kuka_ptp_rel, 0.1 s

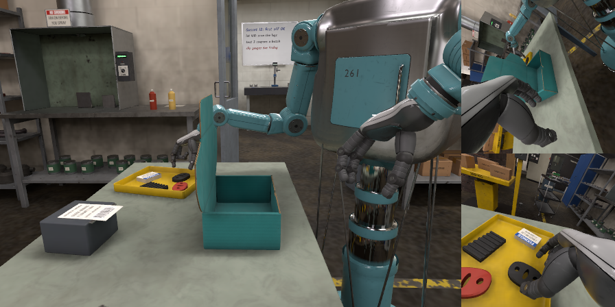R joints -6 12 36 104 8 -60 46, 376 -535 55, 36 15 -92, 37 -93 0, 36, tips 15 12 124, 16 82 125, 6 44 75. L joints 43 41 -34 98 84 -77 -79, 484 186 199, 36 -10 -93, 26 97 0, 60, tips 15 -10 125, 21 -84 125, 4 -85 125. Torso joints 387. Base. Camera 961 398 370, -64 -73 -25, -75 66 -2

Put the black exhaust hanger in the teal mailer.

R: PTP_REL {A1 0.35, A2 -0.24, A3 -0.54, A4 -2.24, A5 -0.55, A6 2.12, A7 0.16}
L: GRIP(59.9)
